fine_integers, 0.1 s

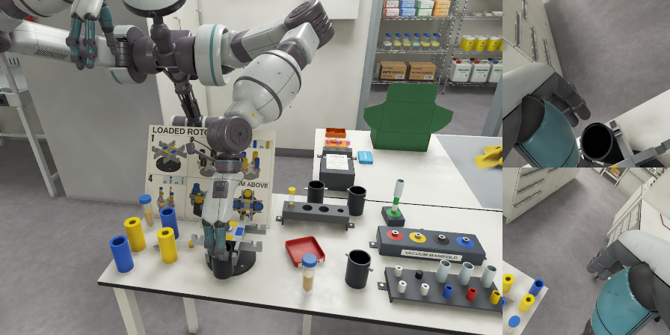R 602 23 518, 0 0 -100, 100 0 0, 119, tips 21 -14 152, 30 130 154, 6 130 155. L 831 369 136, -13 2 -99, -99 -2 13, 64, tips 21 -16 153, 30 -100 155, 6 -100 154. Base. Camera 1454 551 698, -86 -14 -50, -15 99 -3
60157,2333,51771,-22201,-22198,40,11900,2132,-1356,15192,2993,12956,15361,576,13024,15452,83108,36881,13571,21817,-21408,-1674,6410,2082,-1560,15310,2954,-10009,15476,611,-10010,15424,0,0,0

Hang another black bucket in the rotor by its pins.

60063,2330,51804,-22209,-22202,32,11900,2125,-1353,15192,2996,12954,15362,572,13023,15453,79873,40568,14344,24160,-18667,-1351,6397,2096,-1583,15309,2935,-10067,15476,617,-10054,15421,0,-14,-2
